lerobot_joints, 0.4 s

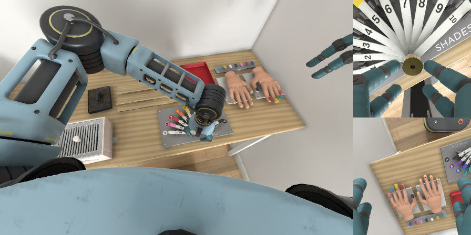R joints 3 132 11 108 -46 88 110, 385 -352 1163, 0 0 -100, 0 100 0, 112, tips 19 -66 131, 19 66 131, -19 66 131, -19 -66 131. L joints 97 4 -109 109 -89 70 -2, 304 -59 885, 0 0 -100, -28 -96 0, 29, tips 19 22 131, 19 -23 131, -19 -22 131, -19 23 131. Torso joints 697. Base. Head 6 63. Camera 116 5 1377, 45 5 -89, 11 -99 0
{"right_j1.pos": 2.6, "right_j2.pos": 132.0, "right_j3.pos": 10.7, "right_j4.pos": 107.6, "right_j5.pos": -46.1, "right_j6.pos": 88.4, "right_j7.pos": 110.1, "right_grip.pos": 100, "right_thumb_x.pos": 18.6, "right_thumb_y.pos": -65.8, "right_thumb_z.pos": 131.2, "right_index_x.pos": 18.6, "right_index_y.pos": 65.7, "right_index_z.pos": 131.2, "right_middle_x.pos": -18.6, "right_middle_y.pos": 65.7, "right_middle_z.pos": 131.2, "right_ring_x.pos": -18.6, "right_ring_y.pos": -65.7, "right_ring_z.pos": 131.2, "left_j1.pos": 97.2, "left_j2.pos": 3.6, "left_j3.pos": -109.4, "left_j4.pos": 109.2, "left_j5.pos": -89.4, "left_j6.pos": 69.8, "left_j7.pos": -1.9, "left_grip.pos": 26, "left_thumb_x.pos": 19.1, "left_thumb_y.pos": 22.1, "left_thumb_z.pos": 130.9, "left_index_x.pos": 18.6, "left_index_y.pos": -22.8, "left_index_z.pos": 131.1, "left_middle_x.pos": -18.6, "left_middle_y.pos": -22.5, "left_middle_z.pos": 131.3, "left_ring_x.pos": -18.6, "left_ring_y.pos": 22.7, "left_ring_z.pos": 131.5, "t1.pos": 697.2, "forward.pos": 0.0, "left.pos": 0.0, "turn_left.pos": 0.0, "pan.pos": 6.1, "tilt.pos": 62.9}

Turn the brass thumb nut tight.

{"right_j1.pos": 2.6, "right_j2.pos": 132.0, "right_j3.pos": 10.7, "right_j4.pos": 107.7, "right_j5.pos": -46.1, "right_j6.pos": 88.4, "right_j7.pos": 110.1, "right_grip.pos": 100, "right_thumb_x.pos": 18.6, "right_thumb_y.pos": -65.8, "right_thumb_z.pos": 131.2, "right_index_x.pos": 18.6, "right_index_y.pos": 65.7, "right_index_z.pos": 131.2, "right_middle_x.pos": -18.6, "right_middle_y.pos": 65.7, "right_middle_z.pos": 131.2, "right_ring_x.pos": -18.6, "right_ring_y.pos": -65.7, "right_ring_z.pos": 131.2, "left_j1.pos": 97.6, "left_j2.pos": -0.2, "left_j3.pos": -109.4, "left_j4.pos": 104.4, "left_j5.pos": -87.2, "left_j6.pos": 69.3, "left_j7.pos": 58.6, "left_grip.pos": 26, "left_thumb_x.pos": 19.1, "left_thumb_y.pos": 22.1, "left_thumb_z.pos": 131.0, "left_index_x.pos": 18.6, "left_index_y.pos": -23.1, "left_index_z.pos": 131.1, "left_middle_x.pos": -18.6, "left_middle_y.pos": -22.1, "left_middle_z.pos": 131.1, "left_ring_x.pos": -18.6, "left_ring_y.pos": 22.7, "left_ring_z.pos": 131.4, "t1.pos": 697.3, "forward.pos": 0.0, "left.pos": 0.0, "turn_left.pos": 0.0, "pan.pos": 6.1, "tilt.pos": 62.9}
